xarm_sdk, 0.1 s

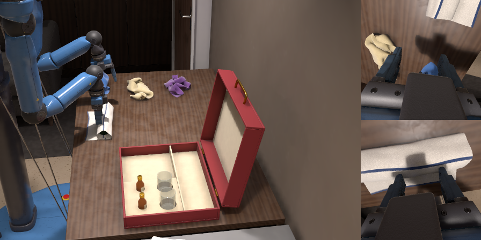R 311 -6 66, 1 0 -100, -1 -100 0, 66. L 352 214 143, 20 0 -98, -98 1 -20, 70. Base. Camera 431 -1816 1172, 12 84 -53, 99 -13 1
right.set_servo_cartesian([310.8, -5.9, 66.3, 179.8, -0.4, -0.6])
right.set_gripper_position(596)
left.set_servo_cartesian([351.8, 214.0, 143.2, -168.4, 0.1, -90.7])
left.set_gripper_position(634)
base.move(0.0, 0.0, 0.0)

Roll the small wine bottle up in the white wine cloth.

right.set_servo_cartesian([311.2, -6.3, 63.3, 180.2, -0.1, -0.6])
right.set_gripper_position(597)
left.set_servo_cartesian([352.3, 213.6, 142.7, -168.4, 0.1, -90.7])
base.move(0.1, -0.1, 0.0)
